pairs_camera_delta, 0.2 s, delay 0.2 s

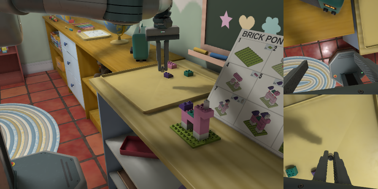R 87 -111 1105, 5 91 41, -100 7 -3, 14. L -248 -458 1359, 4 91 41, 41 35 -84, 128. Base. Camera 442, -5 -91 -41

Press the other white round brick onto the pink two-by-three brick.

R: position x=+19 y=+27 z=-114 rotation rx=+0.6 ry=+16.2 rz=+7.6 grip=-14 | L: position x=+0 y=+0 z=+0 | base forward=+0 left=+0 turn_left=+0.0
